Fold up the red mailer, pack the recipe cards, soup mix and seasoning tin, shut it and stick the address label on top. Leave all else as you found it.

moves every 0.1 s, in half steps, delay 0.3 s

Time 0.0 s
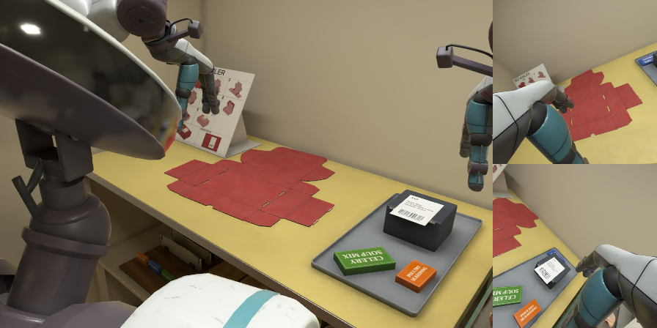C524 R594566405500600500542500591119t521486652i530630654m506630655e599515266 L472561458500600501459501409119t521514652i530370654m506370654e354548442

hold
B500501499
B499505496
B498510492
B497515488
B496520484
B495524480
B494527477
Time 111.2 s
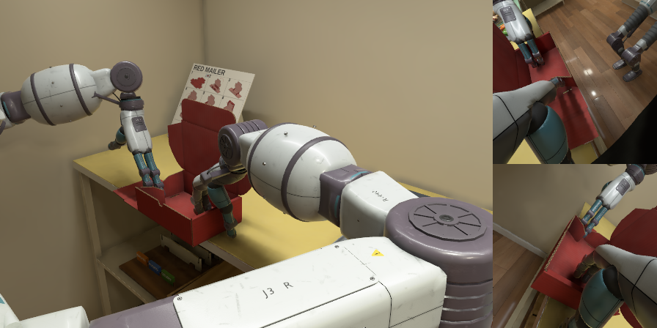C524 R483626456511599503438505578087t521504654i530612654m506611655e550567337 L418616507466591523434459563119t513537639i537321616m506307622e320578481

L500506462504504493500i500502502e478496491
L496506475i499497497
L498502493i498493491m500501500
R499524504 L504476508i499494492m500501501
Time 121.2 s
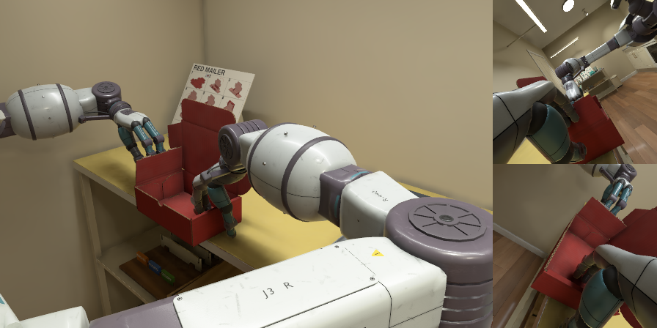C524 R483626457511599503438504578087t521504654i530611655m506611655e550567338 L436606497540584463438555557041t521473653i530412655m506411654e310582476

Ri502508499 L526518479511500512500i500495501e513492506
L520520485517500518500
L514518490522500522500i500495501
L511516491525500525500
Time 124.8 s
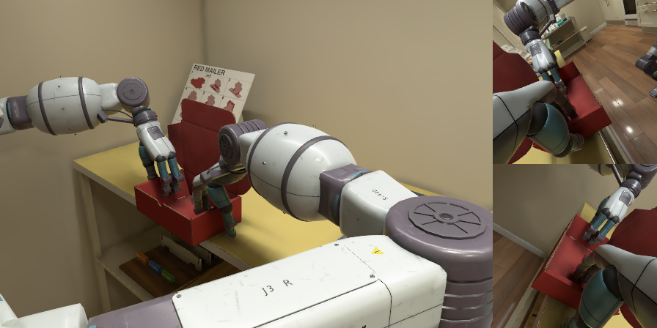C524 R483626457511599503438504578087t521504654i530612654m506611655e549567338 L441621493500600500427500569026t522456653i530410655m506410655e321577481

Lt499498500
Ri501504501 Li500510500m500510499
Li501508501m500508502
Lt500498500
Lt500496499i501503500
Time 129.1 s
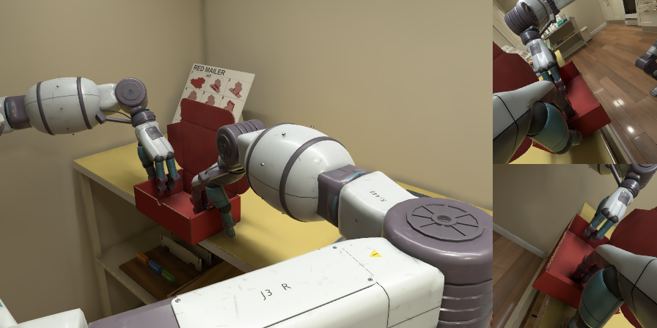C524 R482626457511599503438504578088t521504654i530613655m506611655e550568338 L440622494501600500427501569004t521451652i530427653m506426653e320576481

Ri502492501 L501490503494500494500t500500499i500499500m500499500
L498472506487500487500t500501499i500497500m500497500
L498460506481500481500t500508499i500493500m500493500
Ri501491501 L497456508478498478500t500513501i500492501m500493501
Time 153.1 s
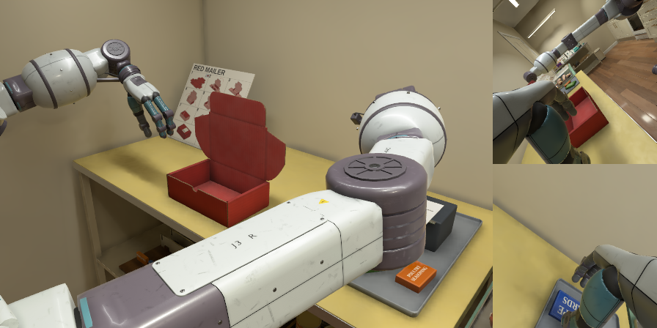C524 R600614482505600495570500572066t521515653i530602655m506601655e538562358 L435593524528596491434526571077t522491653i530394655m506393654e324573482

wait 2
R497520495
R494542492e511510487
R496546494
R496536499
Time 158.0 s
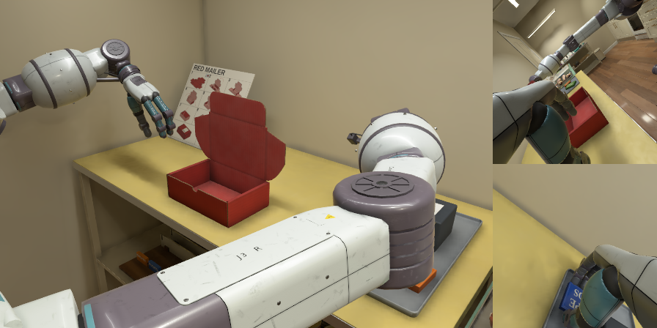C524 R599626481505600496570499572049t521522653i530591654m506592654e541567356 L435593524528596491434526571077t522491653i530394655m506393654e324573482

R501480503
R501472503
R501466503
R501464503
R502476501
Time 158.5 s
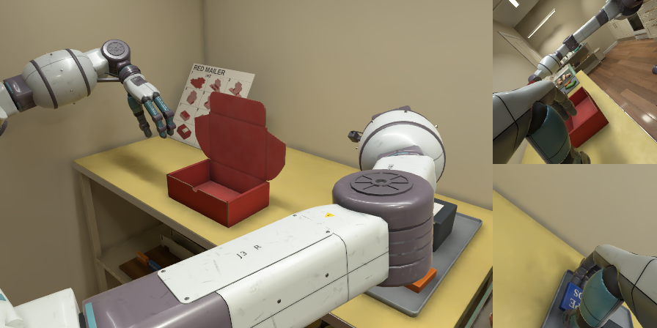C524 R600622482505600496570500572049t521522653i530591654m506592654e540566357 L435593524528596491434526571077t522491653i530394655m506393654e324573482

hold
R500500500
hold
R499494502
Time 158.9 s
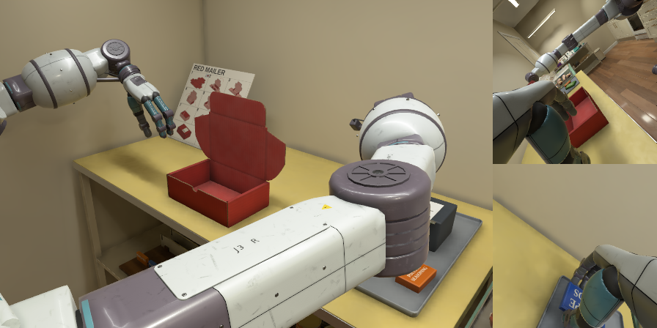C524 R600617482505600495570500572049t521522653i530591654m506592654e539564357 L435593524528596491434526571077t522491653i530394655m506393654e324573482

R499466502e496480507
R499438504e491464510
R495418503500498500500e489460507
R486418497500494500500e496460499
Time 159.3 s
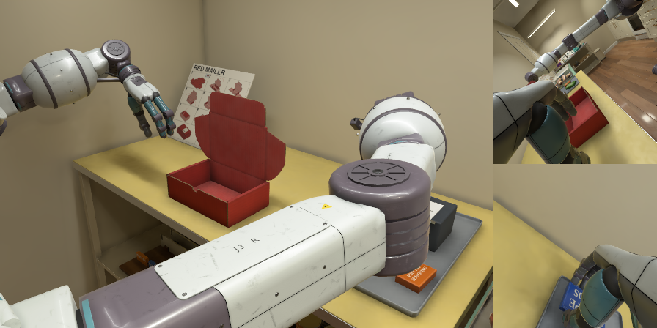C524 R600615482505600495570500572049t521522653i530591654m506592654e539562358 L435593524528596491434526571077t522491653i530394655m506393654e324573482

R460440480500482500500
R432468463500472500500
R420486450500466500500
R414492448499462502500e540494412
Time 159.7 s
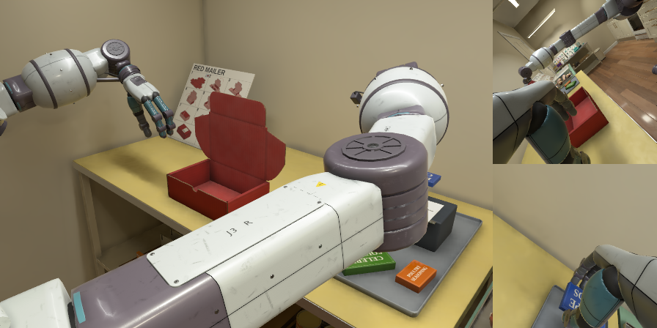C524 R596599481506600496565499576049t521522653i530591654m506592654e539554355 L434593524528596491434526571077t522491653i530394655m506393654e324573482

R411498450499462502500e533500418
R411498451499462502500e527502425
R411502450497462503500e523506432
R413496450499462504500e518506439
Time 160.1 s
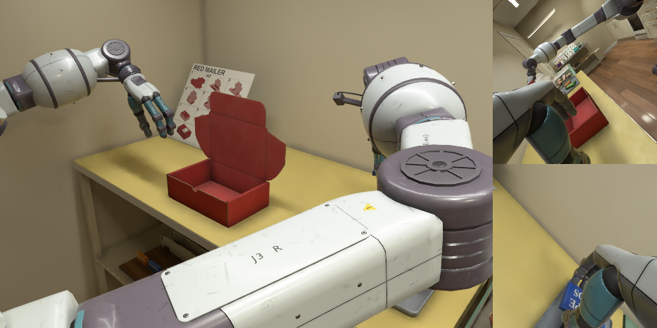C524 R578596471508600498542498591049t521522653i530591654m506592654e549552335 L435593524528596491434526571077t522491653i530394655m506393654e324573482

R411500450499462504500e516514444
R411498450499462504500e514514452
R411500450499462504500e511510453
R413500450497462503500
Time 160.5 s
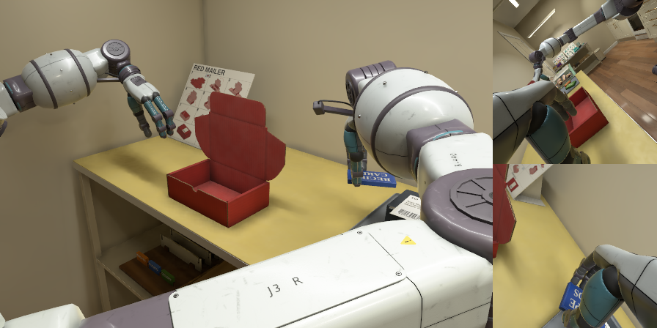C524 R559596460509600500516499599049t521522653i530591654m506592654e553554321 L435593524528596491434526571077t522491653i530394655m506393654e324573482

R413498452497462503500
R410498453499462504500e506512468
R408500459499462502500e504512480
R406500471499462502500e502508494
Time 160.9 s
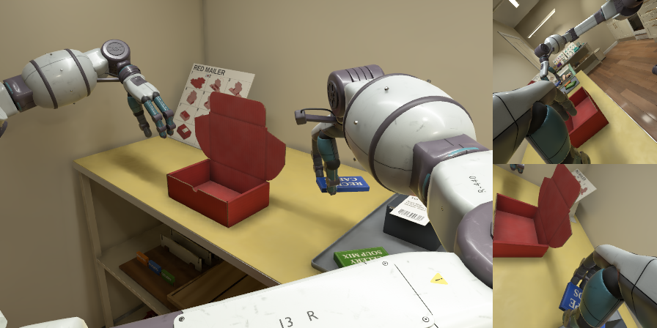C524 R540596449508600501487500599049t521522653i530591654m506592654e555556312 L435593524528596491434526571077t522491653i530394655m506393654e324573482

R403504500497464503500
R402504529497468503500
R410510555497476501500e487502578
R422506571499482502500e481500590
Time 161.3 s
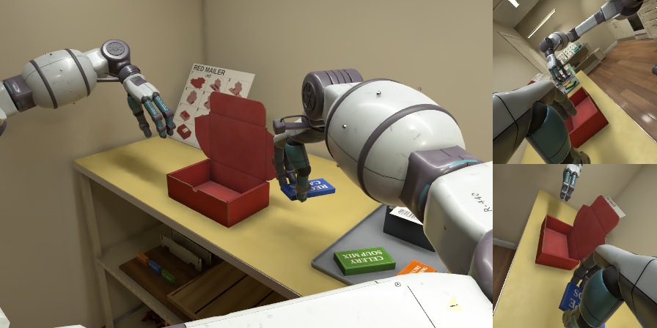C524 R520595444507600504461500592049t521521653i530591654m506592654e555557311 L435593524528596491434526571077t522491653i530394655m506393654e324573482

R426506577499484502500e475500595
R428506577500484500500e471502594
R428506577502484501500e467504594
R428510577502484501500e464506589
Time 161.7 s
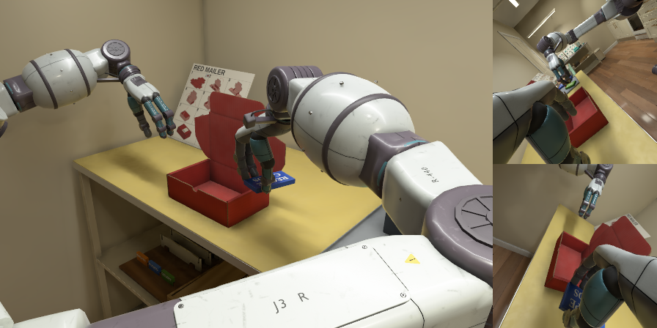C524 R502597458506600503447501585049t521521653i530591654m506592654e551558330 L435593524528596491434526571077t522491653i530394655m506393654e324573482

R429508580502486501500e460508588
R433516575502486501500e457512585
R451542553500490500500
R472564533503494499500
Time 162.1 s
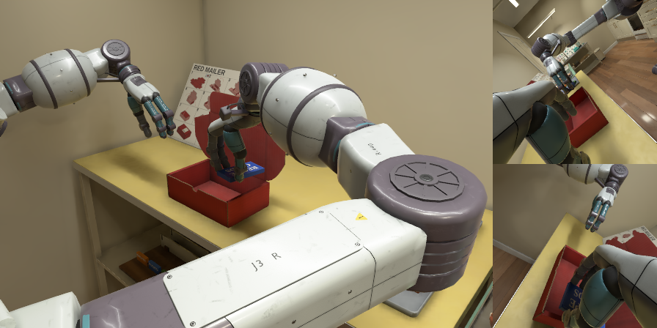C524 R486599475505600504437500578049t521521653i530591654m506592654e543559350 L435593524528596491434526571077t522491653i530394655m506393654e324573482

R491588514e499548510
R503586505t501524495i499484497e504542499
R504572499e506536496
R502556501e503530497
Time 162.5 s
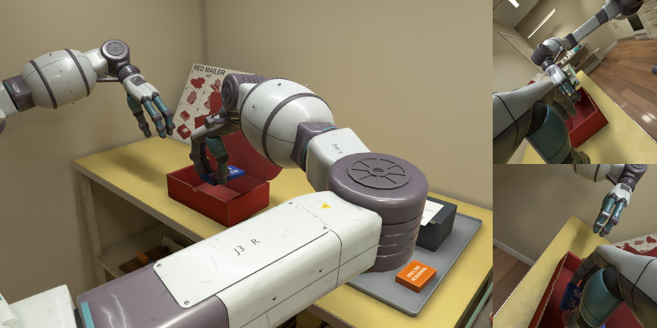C524 R479614483505600504433500574049t521521653i530591654m506592654e538566360 L435593524528596491434526571077t522491653i530394655m506393654e324573482

R500540500e500520500
R500528500
R501516498
hold
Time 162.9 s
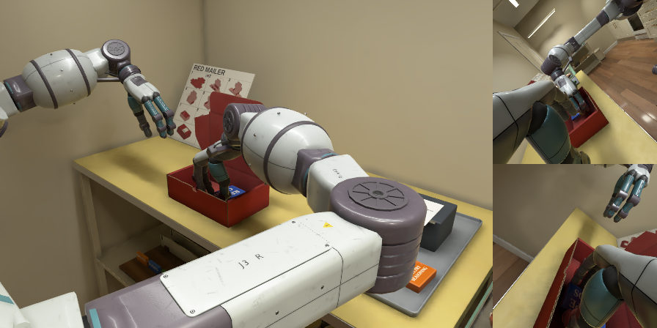C524 R479625483505600505433500574049t521522653i530591655m506592654e539572359 L435593524528596491434526571077t522491653i530394655m506393654e324573482

hold
Rt501518497i500488498m501494499
R500502500t500506499i500496499m500498499
Rt500499500i500501500m500501500
R500496500
R500470500i500501500m500501500
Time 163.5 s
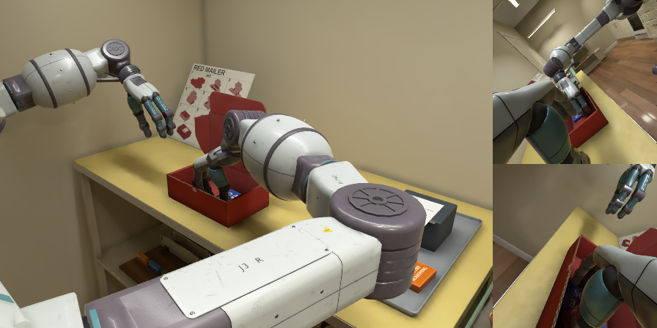C524 R479626483505600505433500574050t521521653i530591655m506592654e539573359 L435593524528596491434526571077t522491653i530394655m506393654e324573482

R500436500t501500500i500501500m500501500
R503412499t500498500i500503500m500503500e497452501
R506404494t500494500i500508500m500507500e499446496
R525418475500502500500t500491500i500511500m500510500e513458473
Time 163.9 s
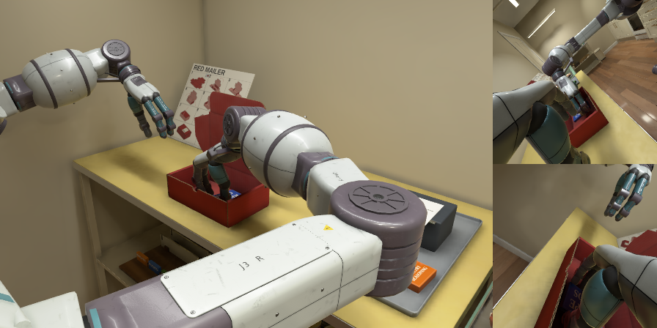C524 R479617483505600505433500574053t521520653i530593654m506594654e539570359 L435593524528596491434526571077t522491653i530394655m506393654e324573482

R548438457500506500500t500490500i500512500m500511500e524468453
R566464442499506502500m500508500e535486434
R575480434499506502500m500505500e538494424
R576496430497506501500t501499500
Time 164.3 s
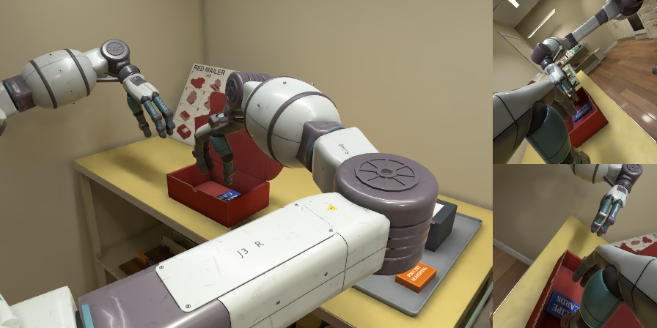C524 R485603478506600505435500576071t521511653i530604655m506603654e541561353 L434593524528596491434526571077t522491653i530394655m506393654e324573482

R575492432498508499500i500501500
R573494432498508499500e530500417
R574490430498506499500e525496418
R576490430498508499500e522502421
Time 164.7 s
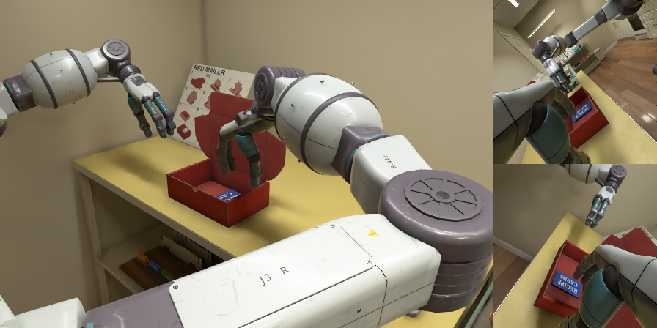C524 R501599464505600505439499579079t521508653i530608655m506608654e550561336 L435593524528596491434526571077t522491653i530394655m506393654e324573482

R575494432497510501500e519506422
R576494435499514502500e516504419
R576492435500518500500e513500418
R575490432498520499500e509496417
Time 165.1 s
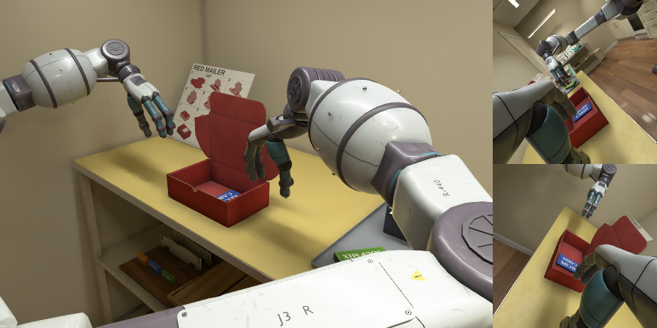C524 R517598449506600504444500583079t522508653i530608655m506608654e555562318 L435593524528596491434526571077t522491653i530394655m506393654e324573482

R575494432498524499500e506496420
R576494435498526499500e503500421
R578500437498526499500e501502422
R576516447500526500500e499506434
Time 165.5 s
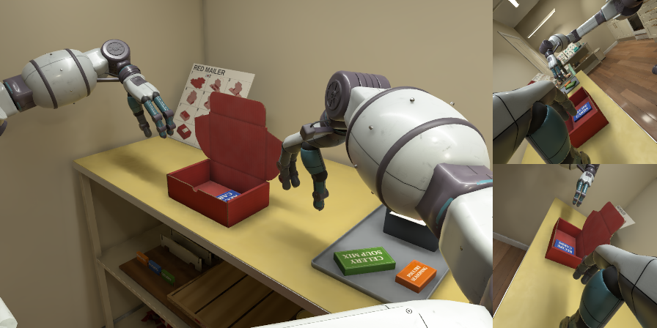C524 R534596434506600504457499590080t522508653i530608655m506608654e557562300 L435593524528596491434526571077t522491653i530394655m506393654e324573482

R573534459500524500500e498510449
R563554477498518499500
R549564491498512499500
R537564502500508500500
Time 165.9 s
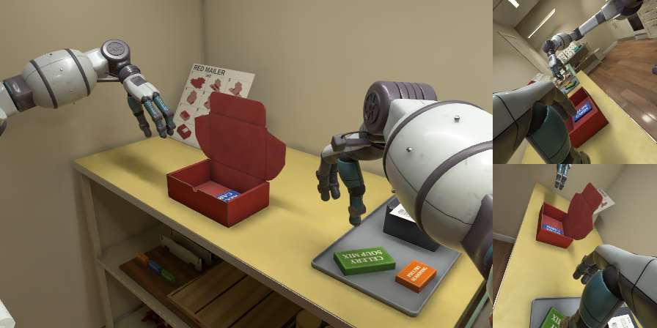C524 R550599422506600502475499597080t522508653i530608655m506608654e557563286 L435593524528596491434526571077t522491653i530394655m506393654e324573482

R528554503
R516532503501502498500
hold
hold
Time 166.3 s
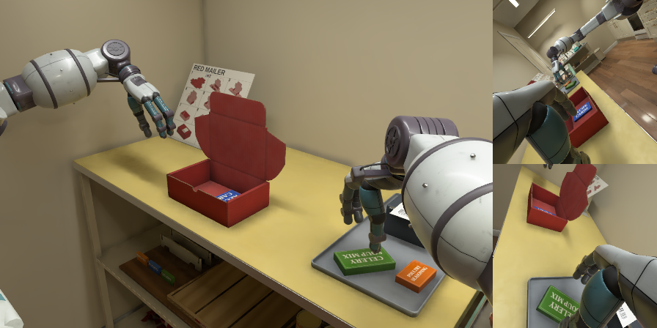C524 R559612422506600501482500598080t522508653i530608655m506608654e557569284 L435593524528596491434526571077t522491653i530394655m506393654e324573482

R498500499
R500504500t500503500i500498500m500498500
R501522498t500504500m500499500e500500500
R503542499500498500500t500510500i500494500m500497500
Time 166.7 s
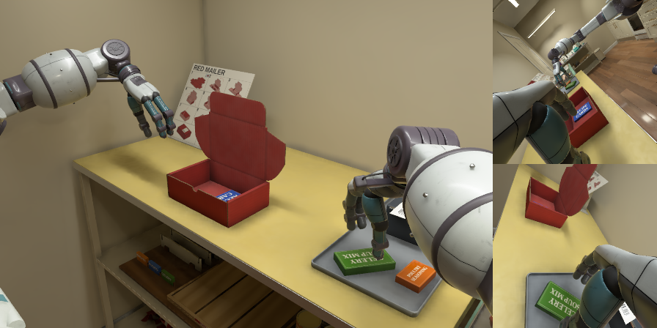C524 R560613422507600501482500598080t522508653i530608655m506608654e557569284 L435593524528596491434526571077t522491653i530394655m506393654e324573482

R503546499t500501500i500499500m500499500
R500540500m500499500
R500532500i500501500
R500528500
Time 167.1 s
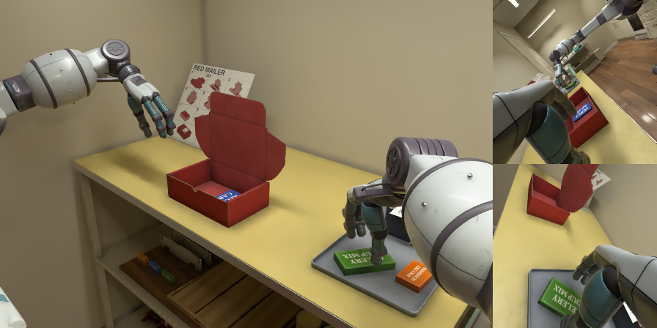C524 R560621422507600501481500598070t522515653i530604655m506606654e557571283 L435593524528596491434526571077t522491653i530394655m506393654e324573482

R500518500
hold
hold
Rt500502500i500498500m500498500
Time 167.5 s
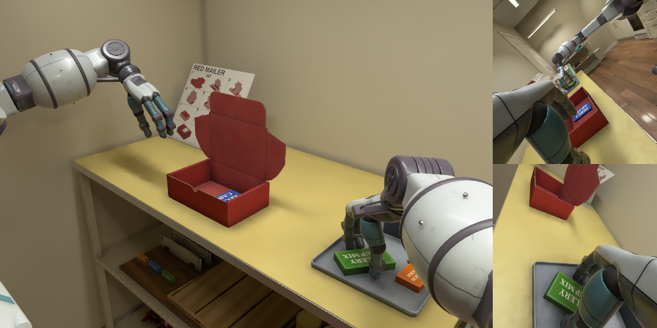C524 R560626422507600502481500598074t522511653i530605655m506606654e557574283 L435593524528596491434526571077t522491653i530394655m506393654e324573482

Rt500506500i500495500m500495500
hold
Rt500505500i500495500m500495500
Rt500504500i500495500m500495500
Ri500495500m500495500
Rt500504500i500495500m500495500
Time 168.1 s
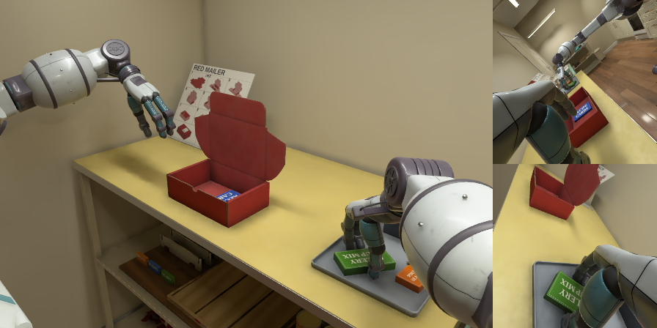C524 R560626422507600502481500598066t522516653i530603655m506601654e557574283 L435593524528596491434526571077t522491653i530394655m506393654e324573482

Ri500495500m500495500
Rt500504500i500495500m500501500
Rt500499500i500495500m500501500
Ri500495500
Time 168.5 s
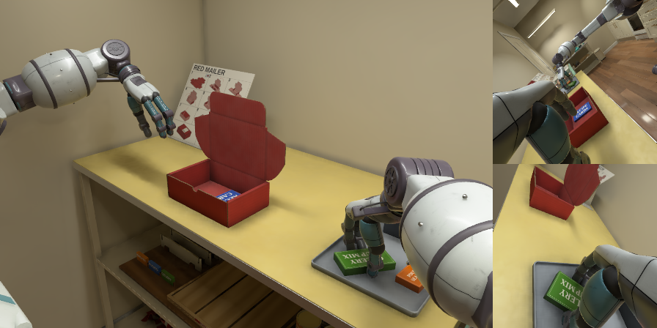C524 R560626422507600502481499598057t522519653i529597655m506597655e557574283 L435593524528596491434526571077t522491653i530394655m506393654e324573482

Ri500495500
Ri500495500
Ri500494500
Rt500505500i500496500m500498500
Rt501514499i500491499m500495499
Rt501523496i500486497m500493498
Rt501523496i500484497m500492498
Rt501523495i500482496m500490498
R501496498
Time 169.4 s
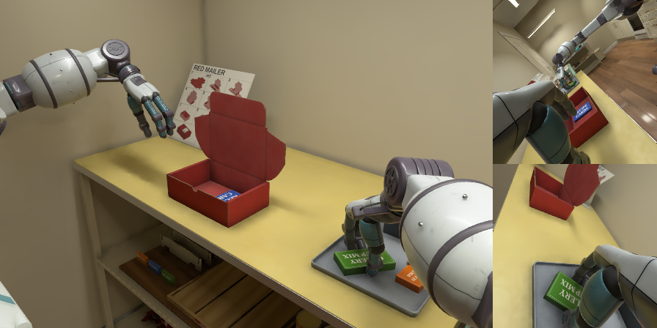C524 R560626422507600502481499598052t522522653i529595655m506595654e557574283 L435593524528596491434526571077t522491653i530394655m506393654e324573482

R501486498
R500470500i500483497e500484500
R499458502e500476506
R499454502
R500460500
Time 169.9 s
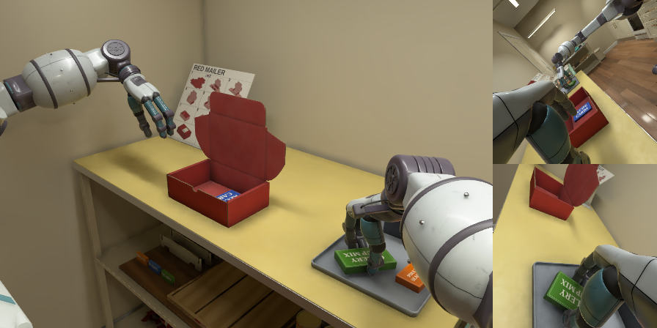C524 R560622421507600502481500598052t522521653i530594654m506594654e557573283 L435593524528596491434526571077t522491653i530394655m506393654e324573482

R501476498
R500490500
hold
hold
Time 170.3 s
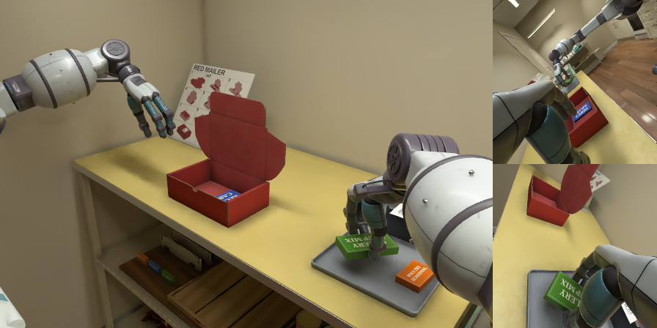C524 R560615422507600502481500598052t521521653i530594654m506594654e557570283 L435593524528596491434526571077t522491653i530394655m506393654e324573482

R484468497500498500500
R468436494500494500500
R451420501500488500500e499464510
R438424515500484500500
R426446539498476499500
